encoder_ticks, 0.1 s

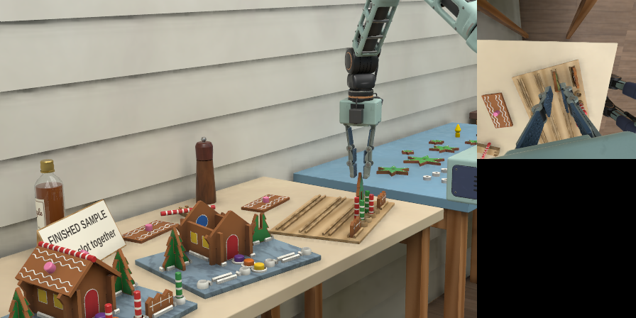R joints 18 48 -14 92 16 42 36, 510 -256 101, 0 0 -100, -97 -24 0, 21. Torso joints 450. Base. Camera -417 1389 549, 61 -76 -22, -78 -62 -3
2253,2598,1886,3090,2231,2525,2463,21,450,0,0,2048

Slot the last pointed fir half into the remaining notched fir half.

2254,2602,1888,3091,2233,2518,2462,21,450,0,0,2048
